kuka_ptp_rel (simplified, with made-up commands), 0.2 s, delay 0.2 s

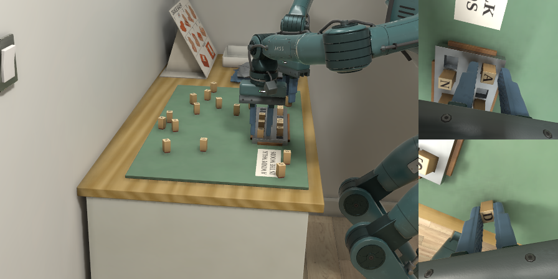R joints 100 35 -120 114 -92 64 37, 391 -135 35, 0 1 -100, 64 -77 0, 15. L joints 84 39 -98 99 83 -79 151, 462 165 38, 0 1 -100, 100 0 0, 27. Torso joints 247. Base. Camera 434 1583 562, 10 -93 -36, -99 -12 2

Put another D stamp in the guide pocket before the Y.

R: PTP_REL {A1 2.17, A2 0.77, A3 1.37, A4 0.98, A5 2.47, A6 1.95, A7 -0.66}
R: GRIP(11.0)
L: PTP_REL {A1 2.30, A2 0.42, A3 0.33, A4 0.52, A5 2.04, A6 -1.49, A7 -0.82}
